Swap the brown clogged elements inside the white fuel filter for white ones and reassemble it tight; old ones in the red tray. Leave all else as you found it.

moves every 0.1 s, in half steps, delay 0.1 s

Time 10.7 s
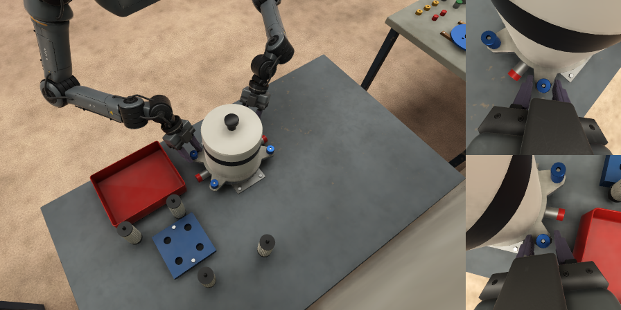C562 R465735378540588472443500418042e360690417 L513735410477584450409500542042e532681519

R500500500500500500460 L500500500500500500460
R500500500500500500460 L498500499500500500460
R500500500500500500460 L498500499500500500460
L500500500500500500462
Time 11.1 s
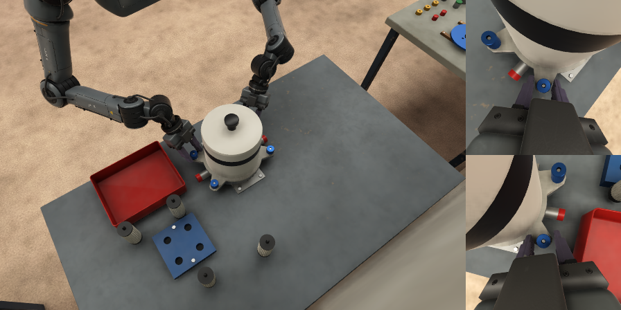C562 R465735378540588472443500418042e360691416 L513735410478584450409500542031e532681519

hold
R500500500500500500470
R500500500500496500500 L502500501500496500500
R500498500500484500500 L502498501499484502500
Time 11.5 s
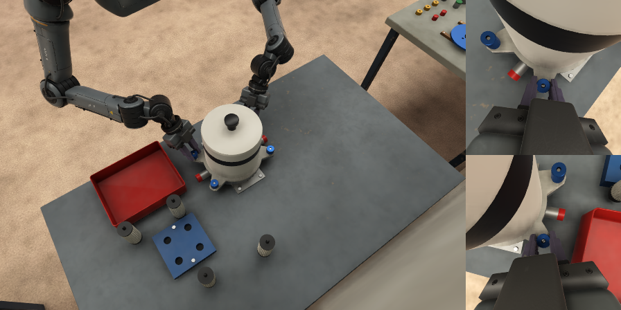C562 R465735378540588472443500418026e360691416 L513735410477584450409500542026e532681519

R502496501500470500500 L503496499499470502500
R502496501500464500500 L503496499502464501500
R502496501500466500500 L502496501502466501500
R500496500500478500500 L502496501499478502500
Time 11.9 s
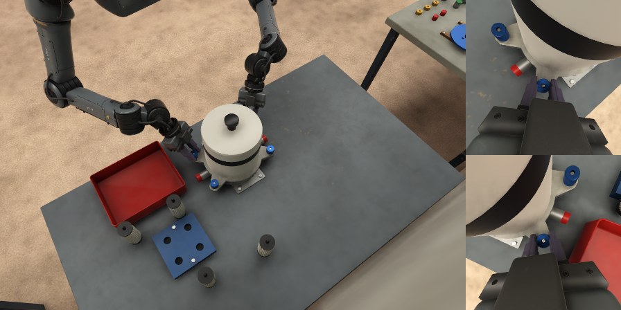C562 R465735378545588482462500407026e362691416 L513735410489584447402500521026e529683522

R500496500
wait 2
R500496500500500500510 L500496500499500502510
R500496500500500500505 L500496500499500502505
hold
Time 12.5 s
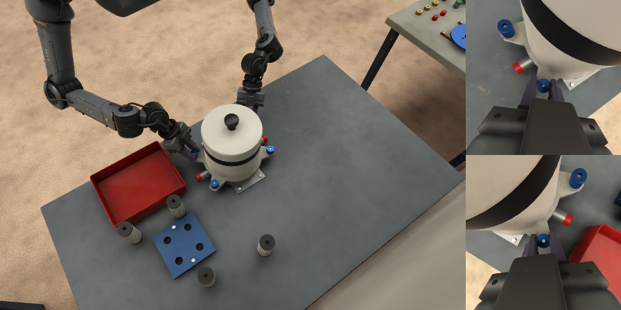C562 R465735378546588485469500405026e363691414 L513735410492584446401500515026e527684523

hold
hold
hold
R506502502 L501502491
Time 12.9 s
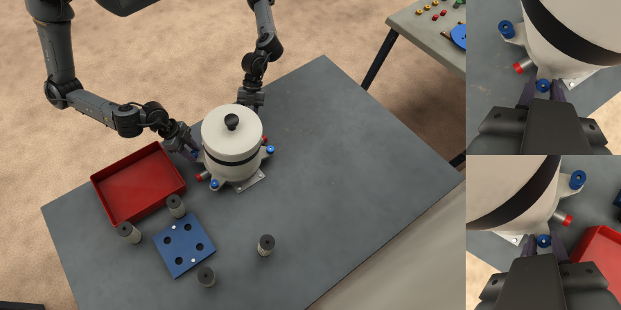C562 R466734378546588485469500405031e363691414 L513734410492584446401500515031e527684523

R521502504 L506500475
R524500496 L501498472
R511500486 L488498485
R485500490 L488500516501500498500
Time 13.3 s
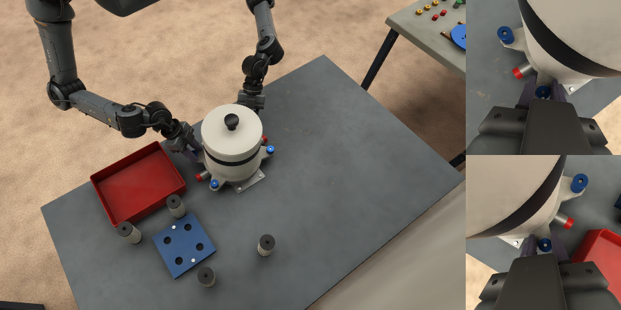C562 R468734377546588485468500405031e366691414 L513734406491584446401499515032e526684519

R449500506 L492502550
R444502517 L505502553
R470502521 L513502527
R511500512 L514500485
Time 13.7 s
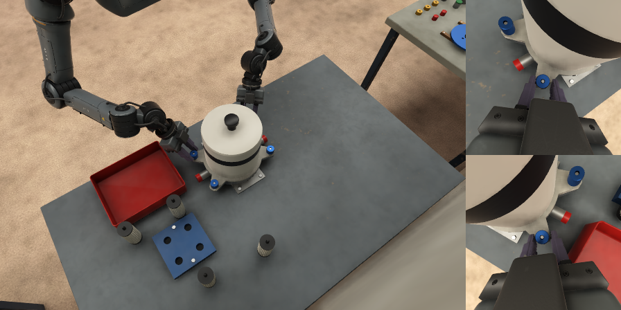C562 R462734379546588485468501405031e360690415 L513734413492584446401500515032e527683526

R551498494 L508498450
R556498483 L494498449
R529498480 L487498475
R488500490 L486498515
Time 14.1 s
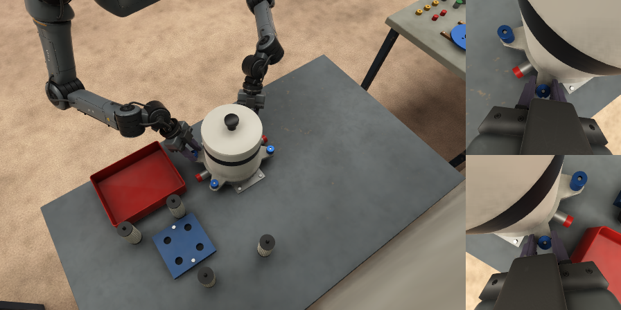C562 R468734377545588484468500405031e365691414 L513734406491584446401500515032e526684520

R449502506 L491500549
R446502518 L506502551
R470500521 L515502526
R512500510 L513500487
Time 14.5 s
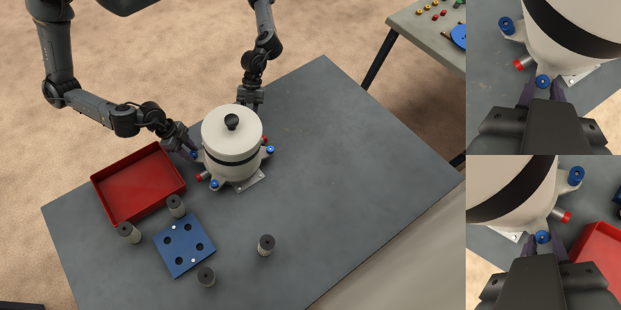C562 R462734379546588485468500405031e360690415 L513734413492584446401500515032e527683526

R551500494 L507498452
R556498483 L494498449
R529498480 L485498474
R488500490 L486500515
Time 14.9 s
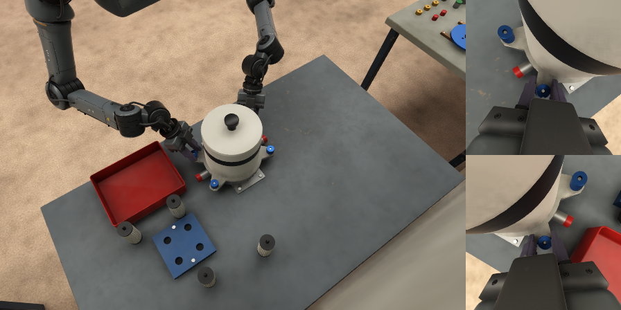C562 R468734377545588484468500405031e365691414 L513734406491584446401500515032e527684520

R449502506 L492502550
R444502517 L506502551
R470500521 L515502526
R513498513 L513500487
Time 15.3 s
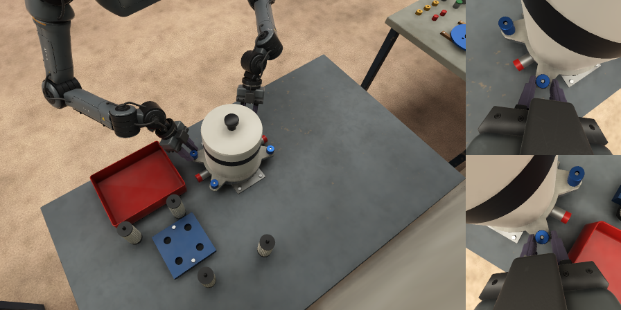C562 R462734379546588485468500405031e360690415 L513734413492584446401500515032e527683526

R551498494 L508498453
R556498483 L494498449
R529500480 L485496474
R489500488 L487498513
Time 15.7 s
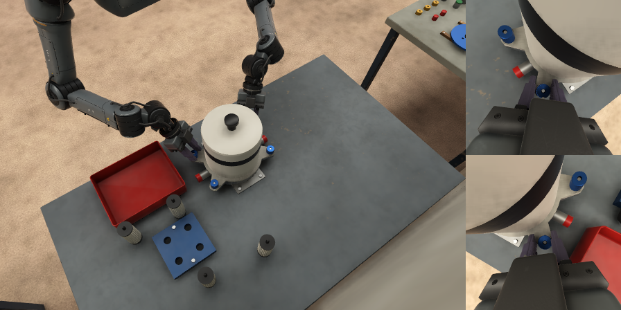C562 R468734378545588485468500405031e365691414 L513734406491584446401500515032e527684520

R449500506 L492502550
R446500518 L506502551
R470502521 L515502526
R514500511 L514502485
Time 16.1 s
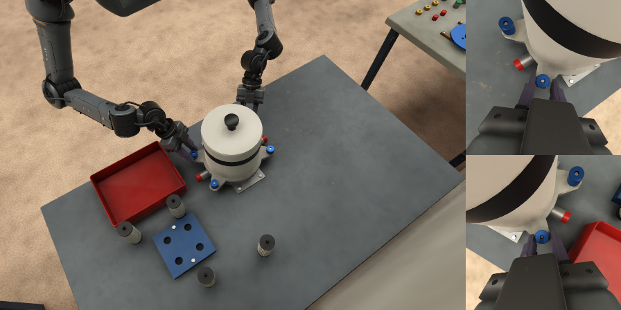C562 R462734379546588485469500405031e360690415 L513734413492584446401500515032e527683526

R551498494 L507500452
R556498483 L494498449
R529498480 L485496474
R488500490 L486498515
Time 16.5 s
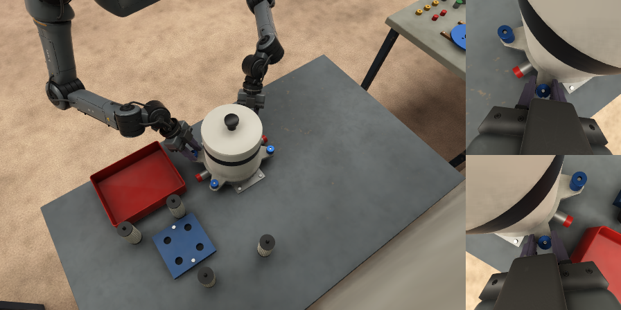C562 R468734378545588484468500405031e365691414 L513734406491584446401500515032e527684520

R449502506 L493502548
R446502518 L506502551
R471500520 L515502526
R514500511 L513500487
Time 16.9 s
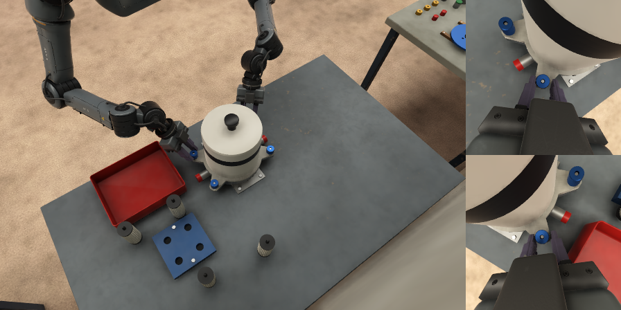C562 R462734379546588485469500405031e360690415 L513734413492584446401500515032e527683526

R551500494 L507498452
R553498484e550510491 L494498449
R529498480 L485498474
R488500490 L486498515
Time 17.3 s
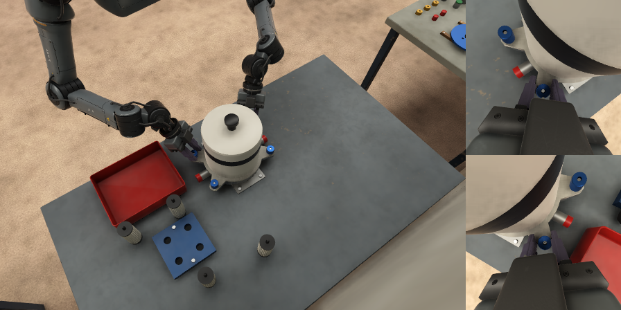C562 R468734377546588484468500405031e366692415 L513734406491584446401500515032e527684520

R449502506 L492500547
R446502518 L506502551
R470500521 L513502527
R512498510 L513502487
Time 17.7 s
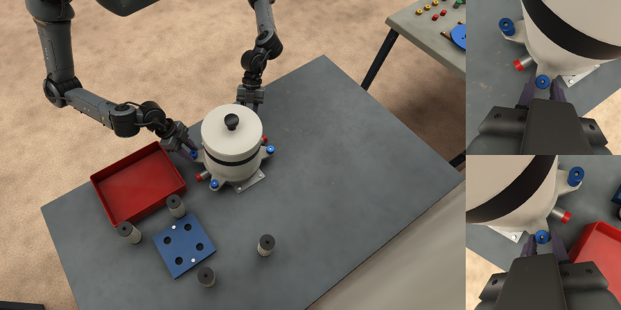C562 R462734379546588485469500405031e360690416 L513733413492584446401500515032e527683526

R551500494 L508500450
R556500483 L494498449
R529498480 L485496474
R488500490 L486498515
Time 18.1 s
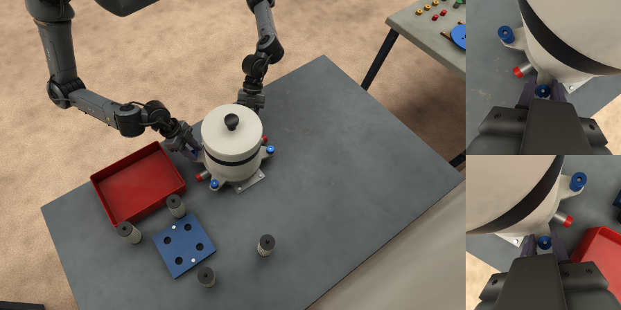C562 R468734377545588484468500405031e366692415 L513734406491584446401500515032e527684520

R449500506 L492502550
R444502517 L506502551
R470500521 L515502526
R512500510 L514500485
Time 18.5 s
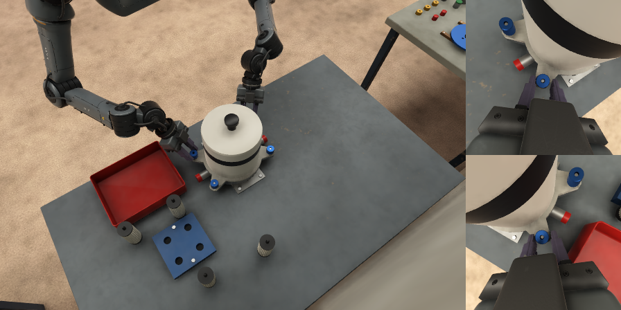C562 R462734379546588485469500405031e360690416 L513733413492584446401500515032e527683526

R551500494 L508498450
R555500485 L494498449
R529498480 L485498474
R488500490 L487498513
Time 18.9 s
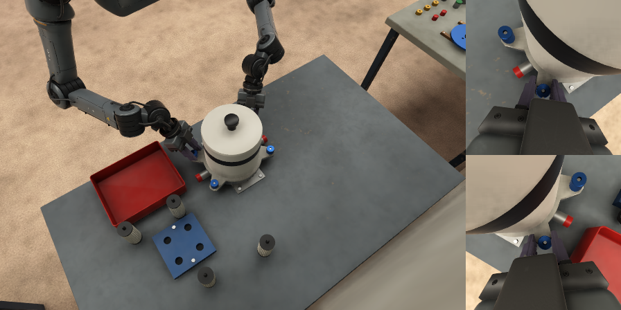C562 R468733378545588484468500405031e366692415 L513734406491584446401500515032e527684519

R451500507 L493500548
R447502516 L506502551
R472502522 L513502527
R511500512 L513500487
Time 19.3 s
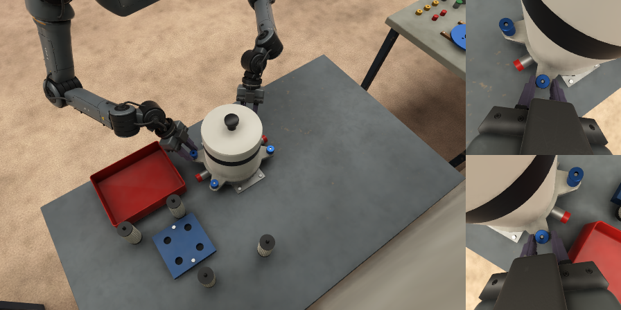C562 R462733379546588485469500405031e360690416 L513733413492584446401500515032e527683526

R549498493 L508500450
R553500484 L494498446
R527500479 L484498476
R485500490 L485500516
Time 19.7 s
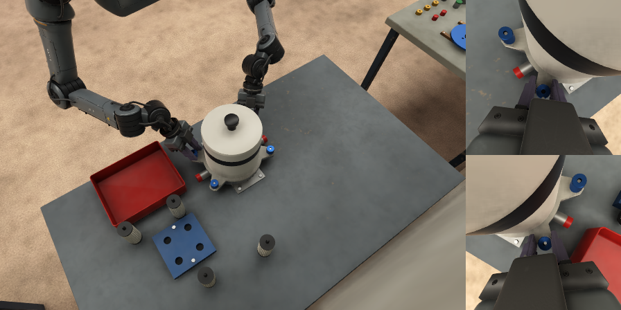C562 R468733377546588484468500405031e366692415 L513733406491584446401500515032e527684519

R451500507 L492502550
R455502512 L501502543
R495502504 L502502504
R521500497 L502500478
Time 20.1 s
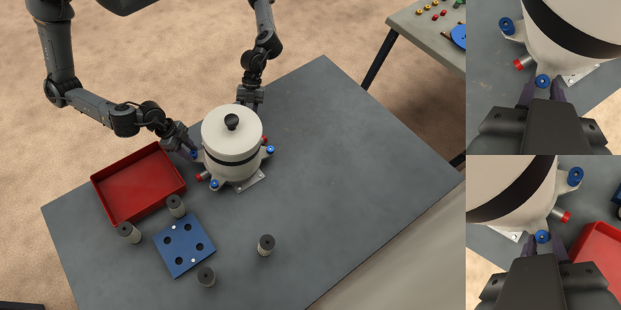C562 R463733378546588485469501405031e361690416 L513733413492584446401500514032e527683525

R517498496
L501500498
hold
hold
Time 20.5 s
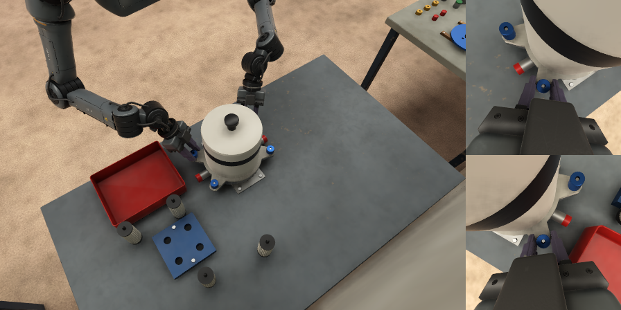C562 R466733378546588485469500405031e364691415 L513733410492584446401500515031e527683523

hold
hold
R500500500 L501500498
hold
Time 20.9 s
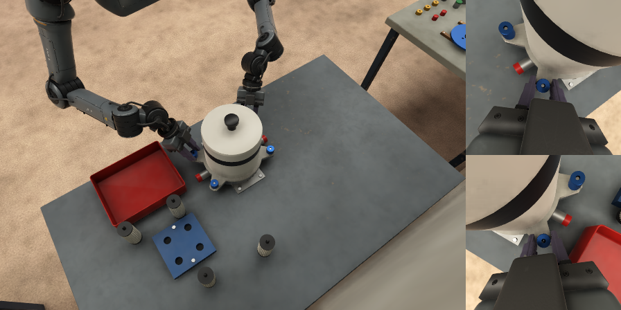C562 R465733378546588485469500405031e364691415 L513733410492584446401500515031e527683523

hold
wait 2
R500500500500500500469 L500500500500500500469
hold
hold
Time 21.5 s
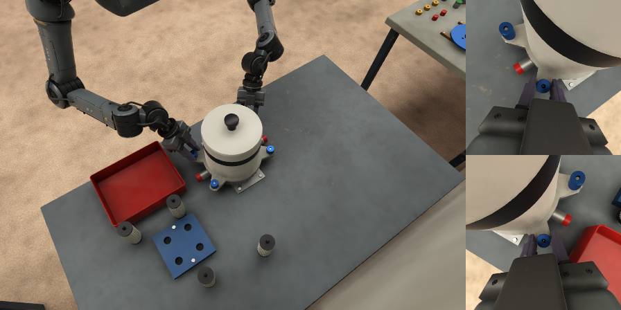C562 R465733378546588485469500405031e364691415 L513733409492584446401500515031e527683523

hold
hold
hold
R500500500500494500500 L502500501500492500500
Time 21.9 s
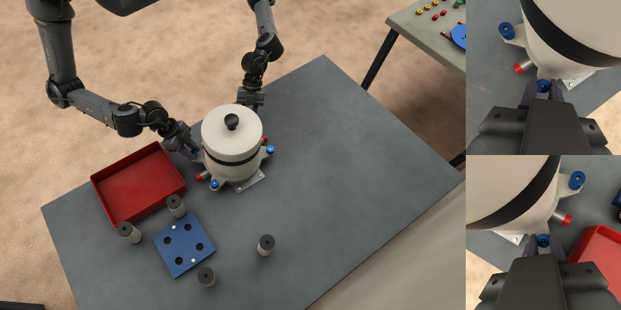C562 R465733378546588485469500405026e364691415 L513733409492584446401500515026e527683523

R499500502500478500500 L502500501500478500500
R499498502500476500500 L501498503500474500500
R500492500500488500500 L501492503
R500492500 L500490504
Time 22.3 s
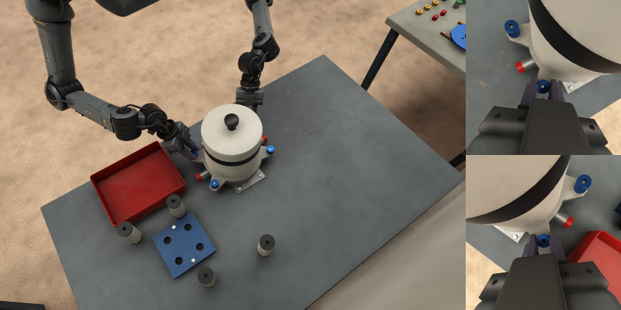C562 R465733378547588490480500402026e364690412 L513733409498584445400500504027e525685524

hold
R499498502
hold
L501500503
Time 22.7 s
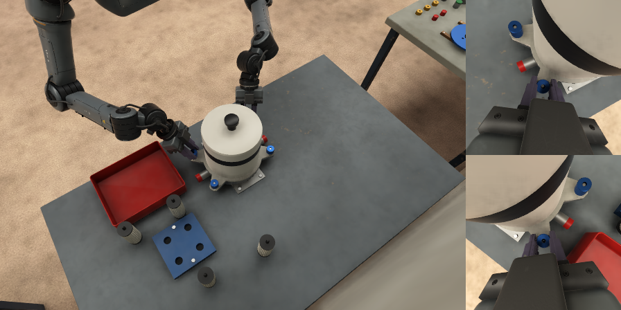C562 R465732378547588491481500402026e364690412 L513732409499584445400500502026e524685524

hold
hold
R498502503
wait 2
R499480502e503494481 L501480503
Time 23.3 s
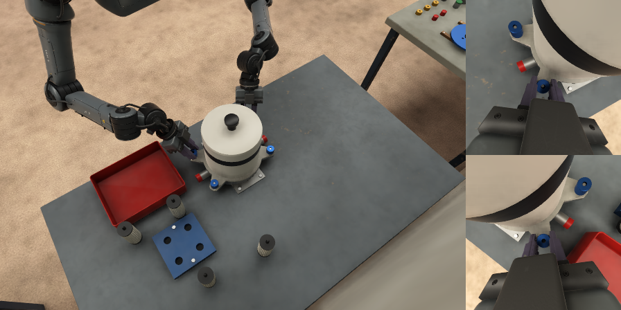C562 R465732378548587491481500402026e364690412 L513732409499584445400500502026e524685524

R495462504e498486458 L498462506
R479472508500496500500e472476459 L491472525500508500500
R458496514500494500500e444472476 L484498544500518500500
R442524528500490500500e425476510 L483526560502526501500
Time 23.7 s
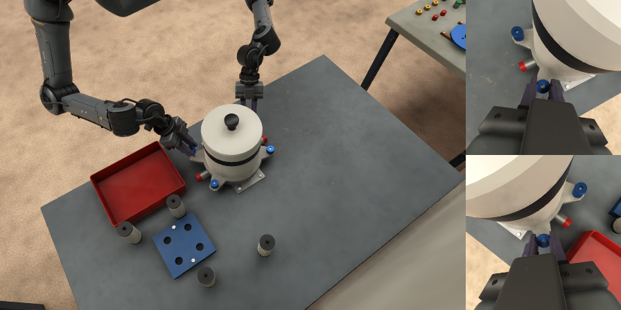C562 R464727379548587491482500402026e362687406 L513727412498584445400500504026e526684524

R442546539500486500500 L491544567502530501500
R462558545500482500500 L498554560500528500500
R484560544500482500500 L502558546498524499500
R495554527500490500500 L504554524500516500500
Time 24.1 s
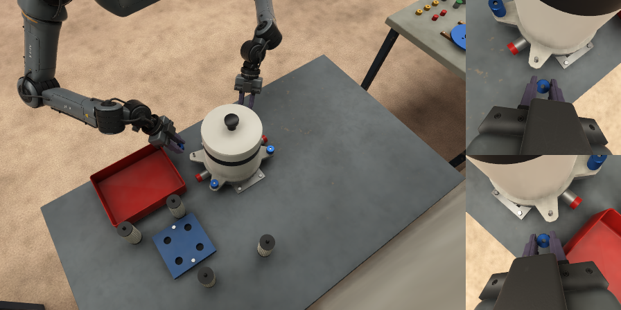C562 R452735387548588496492500400026e347683411 L510735425487584448403500524026e528680537

R497544508 L502544508
R498532499 L501532498
R501522498 L499522497
R502512501 L500512500
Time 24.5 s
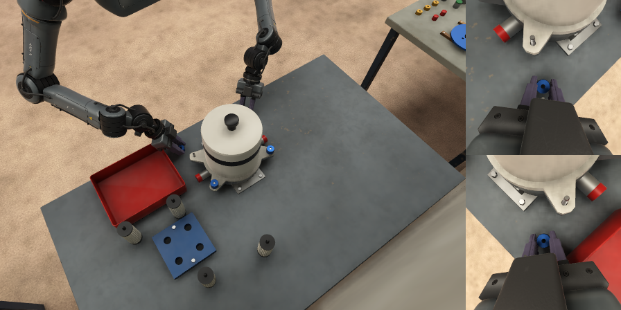C562 R452745390548588498496500400026e345684415 L511745428483584449405500531026e527680540

hold
hold
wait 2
L498500503
hold
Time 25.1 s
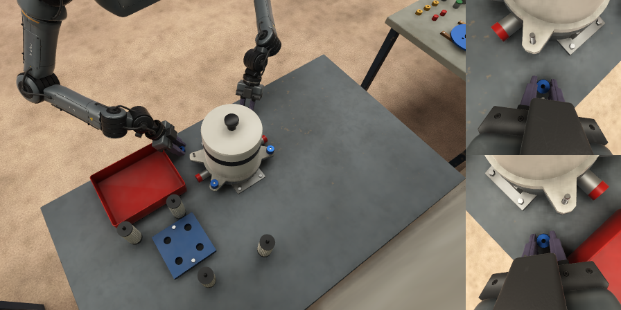C562 R452746390548588498496500400026e345684416 L511746428483584448405500531026e526680540

hold
L501502503
hold
L501502503500500500500
R499504502500498500516 L499502502500500500516
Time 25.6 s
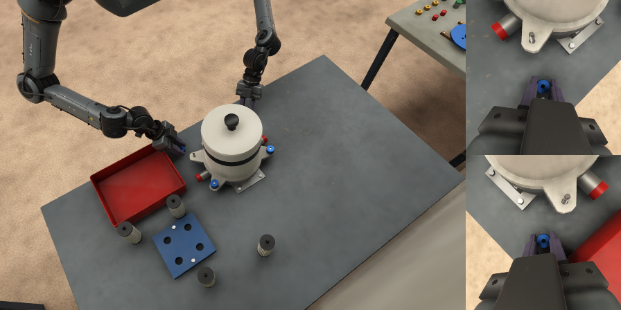C562 R452746390548588498496500400026e345684416 L511746428483584448405500531026e526680540

hold
hold
hold
hold
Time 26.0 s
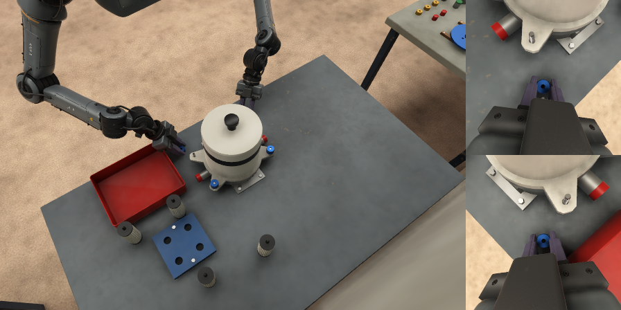C562 R452746390548588498497500400027e345684415 L511746428483584448405500531031e526680540

hold
R500488500 L502486501
R496466500 L503464507
R493448493499502497500 L509448501500502500500
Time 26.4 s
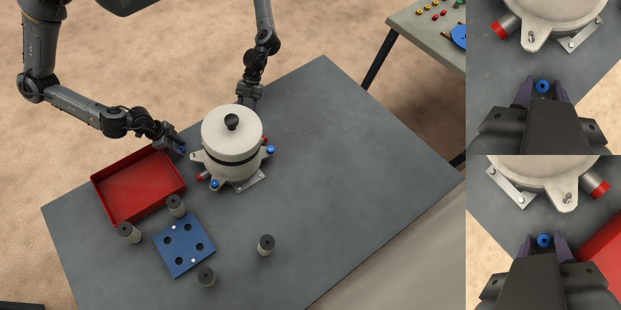C562 R452746390548588499497500400042e345684415 L510745429483584448405500531042e526680541

R493440481500502496500 L515442488497504501500
R506444461501504491500 L525446464493510503500
R528450433500510486500 L541454436490516505500
R545458417497512482500 L554462418487518506500
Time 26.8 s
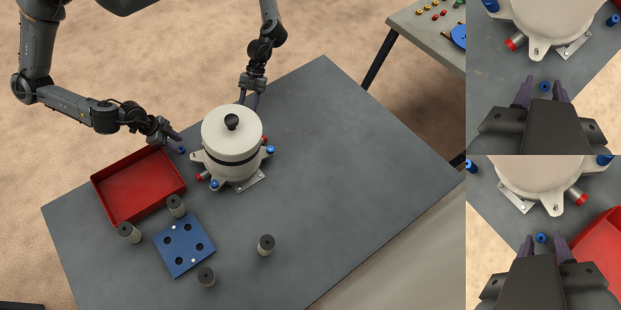C562 R451734386552586497495500400042e344681411 L514734426481582447406500534042e531677538

R556464415498512480500 L558466416484518507500
R559470417497512482500e549516482 L555470416483520508500
R565472420498510485500 L555472416483520508500
R567474424498510485500 L553474415482520510500
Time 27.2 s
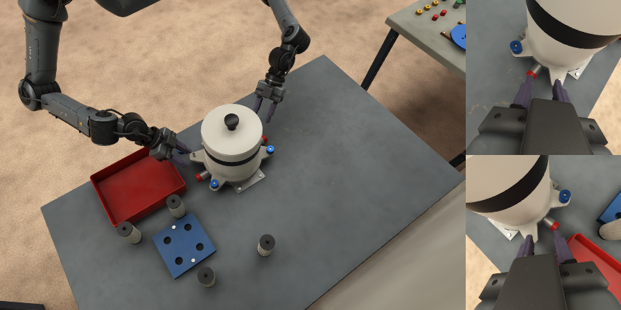C562 R462726368562578491486500401042e352683406 L525726408468575442412500548042e537676521

R567478427497510486500 L547476414480520513500
R557498446498506492500 L530494427484516511500
R544524471 L504524448491510506500
R531544489498502499500 L486544465
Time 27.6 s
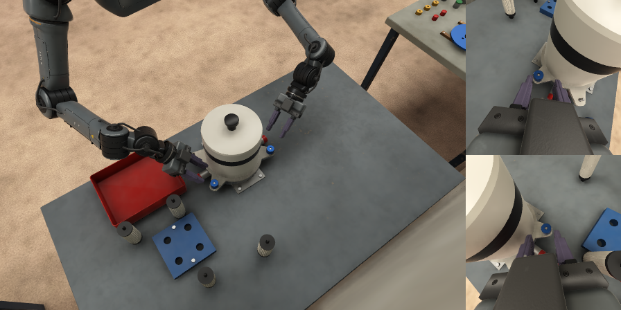C562 R477722352569571486480500402042e364685400 L535722390454563438420500560042e541671501

R524550496 L480550476
R518542497 L486542481
R515530498 L491528485
R508518498 L495516490
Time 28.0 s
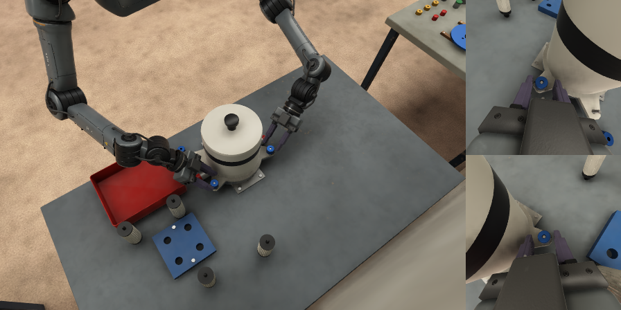C562 R483732351569571485479500402042e370687401 L532731383451562438421500562042e538672492

L497508498500500500500
hold
hold
hold
